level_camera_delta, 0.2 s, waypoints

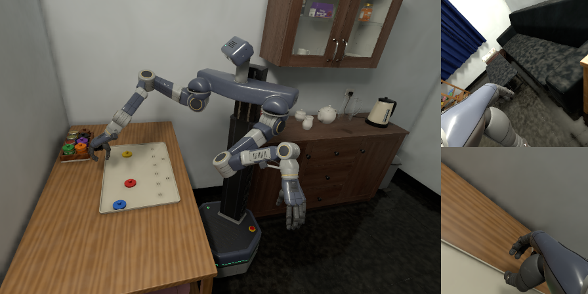R -524 725 1044, -2 100 2, -97 -1 -23, 31, tips 15 24 125, 23 70 125, 6 70 125, -10 40 66, -21 39 60. L 298 671 685, 0 100 0, -18 0 98, 96, tips 15 12 123, 21 -106 124, 4 -106 125, -13 -107 122, -28 -104 102. Base. Camera 817, 4 50 86, 100 -9 0

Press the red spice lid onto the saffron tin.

R547508478500500499499t500500500i500500500m500500500r500500500l500500500 L500500500500500500500 B500500500
